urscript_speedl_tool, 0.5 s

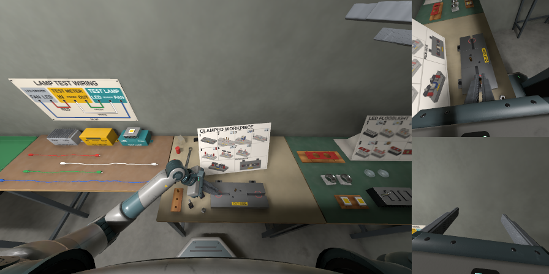R 369 61 391, -27 7 96, 92 32 23, 128. L 47 696 256, 65 76 -4, -7 0 -100, 8. Base. Head 0 48. Camera 793, 0 74 67, 100 0 0

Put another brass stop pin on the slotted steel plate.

speedl(in_tool([0.000, 0.001, -0.001, 0.00, 0.00, 0.00]), a=5) # right
rq_move(0) # right
speedl(in_tool([0.083, 0.000, 0.121, 0.07, -0.01, -0.07]), a=5) # left
rq_move(255) # left
set_base([0.000, 0.000, 0.000])
set_head([0.00, 0.00])
